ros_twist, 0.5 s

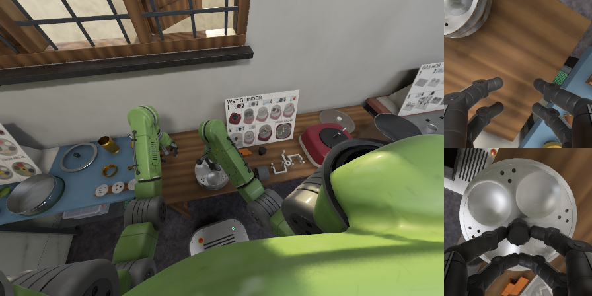R 410 -87 131, 0 0 -100, 91 42 0, 24, tips 18 -19 145, 18 21 145, -18 5 140, -18 -5 140. L 511 120 161, 0 -1 -100, -32 95 0, 37, tips 18 26 146, 18 -27 147, -18 -27 147, -18 27 147. Base. Camera 98 -20 784, 50 -16 -85, -31 -95 0

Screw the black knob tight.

right_twist: {linear: {x: -0.032, y: 0.002, z: -0.001}, angular: {x: 0.00, y: -0.01, z: -1.68}}
right_gripper: {position: 0.009}
right_thumb: {thumb_x: 0.000, thumb_y: 0.000, thumb_z: 0.000}
right_index: {index_x: 0.000, index_y: 0.000, index_z: 0.000}
right_middle: {middle_x: 0.000, middle_y: 0.000, middle_z: 0.000}
right_ring: {ring_x: 0.000, ring_y: 0.000, ring_z: 0.000}
left_twist: {linear: {x: 0.000, y: 0.000, z: 0.000}, angular: {x: 0.00, y: 0.00, z: 0.00}}
left_gripper: {position: 0.038}
left_thumb: {thumb_x: 0.000, thumb_y: 0.000, thumb_z: 0.000}
left_index: {index_x: 0.000, index_y: 0.000, index_z: 0.000}
left_middle: {middle_x: 0.000, middle_y: 0.000, middle_z: 0.000}
left_ring: {ring_x: 0.000, ring_y: 0.000, ring_z: 0.000}
cmd_vel: {linear: {x: 0.000, y: 0.000}, angular: {z: 0.000}}
